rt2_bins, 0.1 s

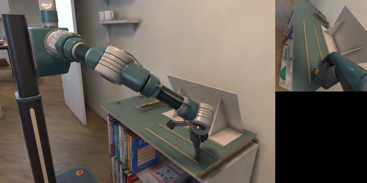R 408 -623 102, 14 -12 -98, 67 75 0, 27, tips 15 18 124, 15 76 125, 6 44 74, -10 41 66, -21 39 60. Base. Camera -161 -1015 569, 55 77 -32, 81 -58 -1

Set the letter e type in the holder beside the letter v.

0 128 127 123 127 129 127 182 128 128 128 128 128 128 128 128 128 128 128 128 128 128 128 128 128 128
